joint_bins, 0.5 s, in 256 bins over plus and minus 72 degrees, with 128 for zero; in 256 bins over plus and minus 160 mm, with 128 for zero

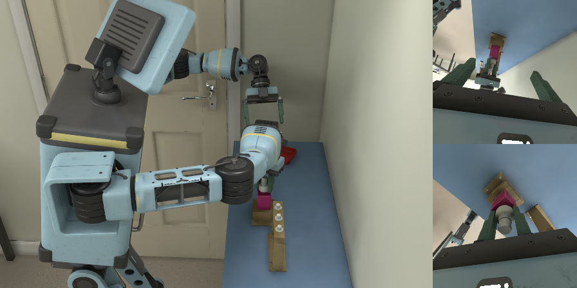R joints 100 -4 -98 68 91 -82 -162, 471 81 973, 0 -1 -100, 81 -59 0, 33. L joints 93 63 -80 81 -51 77 105, 504 324 1073, 3 -71 -71, 100 3 0, 110. Torso joints 497. Base. Camera 278 -1108 1931, 3 83 -55, 100 -5 -3

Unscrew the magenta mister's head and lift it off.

127 128 129 127 128 127 115 103 128 128 128 128 128 128 128 255 128 128 128 128
